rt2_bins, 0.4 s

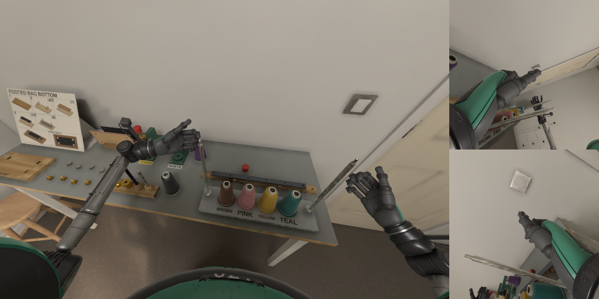R 367 -357 209, 49 84 22, 87 -47 -11, 0, tips 65 95 79, 23 70 100, 5 72 105, -12 67 100, -31 60 86. L 438 131 270, -39 -90 18, -90 42 14, 0, tips 74 -74 96, 21 -79 117, 5 -64 101, -12 -62 97, -30 -58 85. Base. Head 4 44. Camera 89 6 595, 71 5 -71, 7 -100 0

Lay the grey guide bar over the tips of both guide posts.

0 128 128 128 128 128 128 255 128 128 128 128 128 128 128 128 128 128 128 128 128 128 128 128 128 128 128 128 128 64 85 171 136 125 115 128 129 135 113 130 139 107 135 139 112 128 128 128 128 128
